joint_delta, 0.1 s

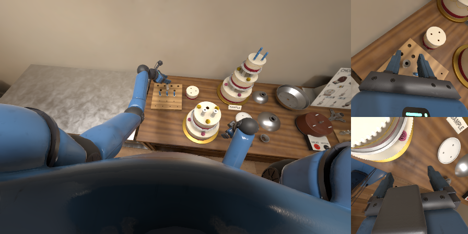R joints 17 -16 136 0 -105 -60, 356 -302 166, 24 -8 -97, 65 -73 22, 94. L joints 5 34 59 40 -71 117, 727 138 161, 42 -57 -71, -80 -60 1, 44. Torso joints 710. Base. Camera 92 7 854, 42 5 -90, 11 -99 0

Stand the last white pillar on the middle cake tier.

R500500500500500500500 L500499472506529481500 B500500500
